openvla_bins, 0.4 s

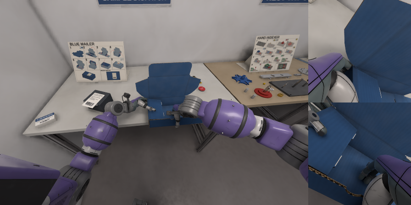R 122 100 589, -1 77 63, -1 -63 77, 72, tips 15 5 124, 21 92 125, 4 90 124, -12 90 121. L -10 16 612, 92 26 28, 13 48 -87, 96, tips 19 9 123, 21 -106 124, 4 -107 125, -12 -106 122. Base. Head 12 47. Camera 1382, 0 -68 -73

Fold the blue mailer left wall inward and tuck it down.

128 128 128 128 128 128 147 128 128 129 128 127 128 128 126 129 128 128 128 128 128 128 128 128 128 255 126 128 128 128 128 128 128 128 128 128 128 128 128 128 128 128 128
